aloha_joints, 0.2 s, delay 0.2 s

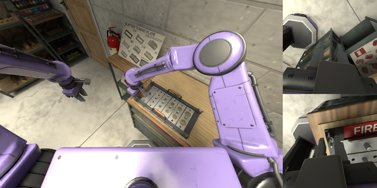R joints 124 -8 42 91 -28 -55 28, 453 35 61, 0 0 -100, 77 -64 1, 22. L joints 159 13 -14 122 0 -41 90, 409 354 130, -1 0 -100, 100 -4 -1, 28. Torso joints 786. Base. Head 0 58. Camera 119 0 628, 53 0 -85, 0 -100 0
[2.782, 0.219, -0.244, 2.129, -0.008, -0.723, 1.572, 0.30, 2.159, -0.133, 0.728, 1.588, -0.497, -0.965, 0.491, 0.24, 0.786, 0.000, 0.000, 0.000, -0.002, 1.012]

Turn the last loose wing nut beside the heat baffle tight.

[2.782, 0.219, -0.244, 2.129, -0.008, -0.722, 1.572, 0.30, 2.251, -0.089, 0.777, 1.610, -0.418, -1.062, 0.492, 0.64, 0.786, 0.000, 0.000, 0.000, -0.003, 1.011]
